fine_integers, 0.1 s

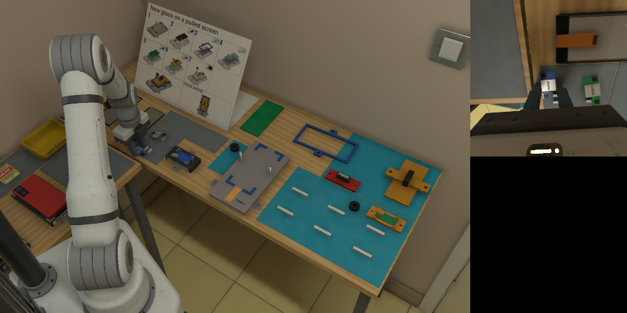R 338 437 12, 0 1 -100, 94 34 0, 27. Camera 26 -551 1063, 38 55 -75, 80 -61 -4
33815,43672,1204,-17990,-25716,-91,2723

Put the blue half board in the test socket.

34029,43728,2830,-17989,-25719,-90,2124
